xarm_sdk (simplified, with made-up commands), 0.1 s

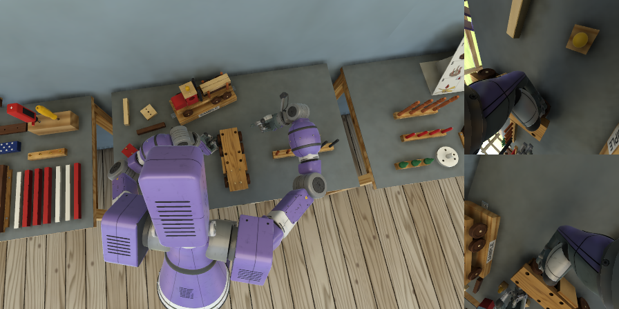R 547 -145 87, -33 90 -28, 24 -21 -95, 0, tips 21 45 81, 18 48 125, 6 44 74, -10 40 66. L 474 19 47, 70 -51 -50, 67 22 70, 0, tips 21 -44 80, 17 -48 125, 6 -44 75, -10 -40 66. Base. Camera 127 -119 1181, 24 4 -97, 15 -99 0
right.set_servo_cartesian([546.7, -144.9, 86.8, -106.5, -8.8, 22.4])
right.set_gripper_position(0)
right.move_thumb(20.9, 44.6, 80.6)
right.move_index(17.5, 48.2, 124.7)
right.move_middle(5.8, 43.5, 74.4)
right.move_ring(-10.1, 40.1, 65.8)
left.set_servo_cartesian([473.5, 18.9, 47.4, 125.6, 30.0, 73.5])
left.set_gripper_position(0)
left.move_thumb(21.0, -44.3, 80.1)
left.move_index(17.2, -48.0, 124.6)
left.move_middle(6.2, -43.7, 74.6)
left.move_ring(-9.9, -40.3, 65.8)
base.move(0.0, 0.0, 0.0)

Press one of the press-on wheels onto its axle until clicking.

right.set_servo_cartesian([543.7, -145.1, 79.7, -106.8, -0.1, 12.4])
right.move_thumb(21.4, 44.4, 80.9)
right.move_index(17.5, 47.9, 124.8)
right.move_middle(5.8, 43.5, 74.3)
right.move_ring(-10.1, 40.1, 65.7)
left.set_servo_cartesian([473.4, 18.8, 47.3, 125.6, 30.0, 73.5])
left.move_thumb(21.2, -43.8, 79.8)
left.move_index(16.8, -48.0, 124.8)
left.move_middle(6.2, -43.7, 74.5)
left.move_ring(-9.9, -40.3, 65.7)
base.move(-0.1, 0.0, 0.0)
